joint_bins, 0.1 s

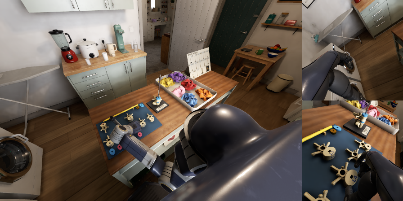R joints -56 11 37 94 -47 -94 102, 457 -188 889, 30 3 -95, 10 -100 0, 34, tips 15 13 110, 15 80 111, 6 44 74, -10 40 66, -21 39 60. L joints 66 91 -49 93 77 -97 22, 494 348 1273, 0 0 -100, -100 0 0, 96, tips 15 12 123, 21 -106 124, 4 -106 125, -13 -107 122, -28 -104 102. Torso joints 671. Base. Head -40 45. Camera 94 -52 1537, 54 -46 -70, -64 -76 0

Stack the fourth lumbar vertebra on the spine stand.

128 127 128 124 129 131 131 90 128 128 128 128 128 128 128 128 128 128 128 128 128 128 128 128 128 128 128 128 128 128 255 128 128 128 128 128 128 128 128 128 128 128 128 128 128 128 128 128 128 128 128 128
